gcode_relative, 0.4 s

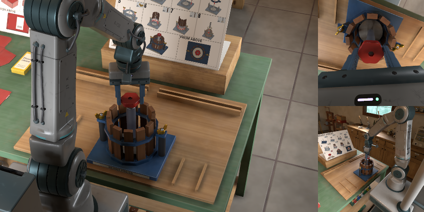R 422 -34 226, 0 0 -100, -40 92 0, 54. Base. Camera -614 -482 1186, 71 25 -66, 33 -94 1

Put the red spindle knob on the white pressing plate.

G91 G1 X0.6 Y-0.4 Z-0.2 A-0.2 B0.2 C0.0 S70.4
